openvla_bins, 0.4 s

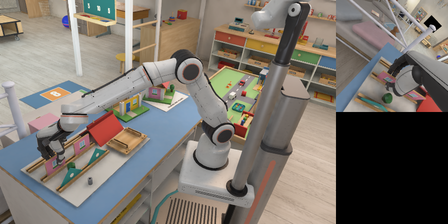R -459 189 999, -8 84 54, -87 -32 38, 28, tips 21 42 176, 33 91 178, 9 91 178, -14 57 94, -31 56 84. Base. Camera 819, 9 -84 -53

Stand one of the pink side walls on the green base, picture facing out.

128 132 131 128 128 128 53 128 128 128 128 128 128 128 128 128 128 128 128 128 128 128 128 128 128
